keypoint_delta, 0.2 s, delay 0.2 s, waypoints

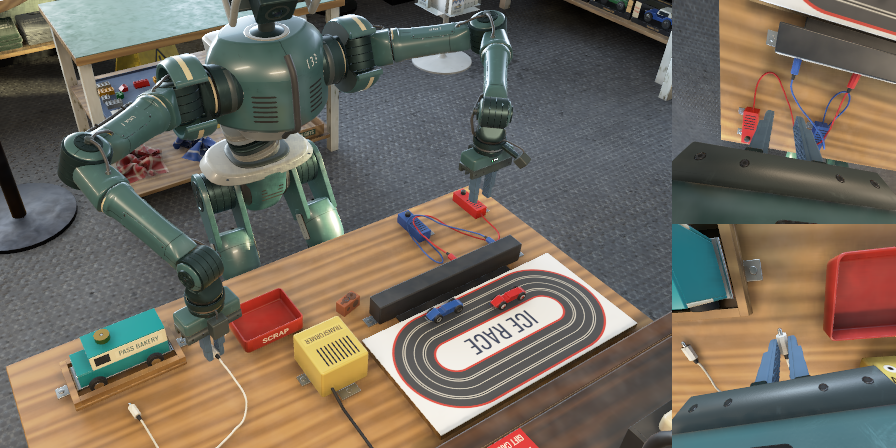R -225 973 823, -1 100 0, 77 0 64, 12. L 325 897 1211, 0 100 1, -86 1 -52, 28. Base. Camera 1842, 0 63 78, 100 0 0

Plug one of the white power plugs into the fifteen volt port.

R502457502510500508491500492 L499500501502500498502500499 B500499500
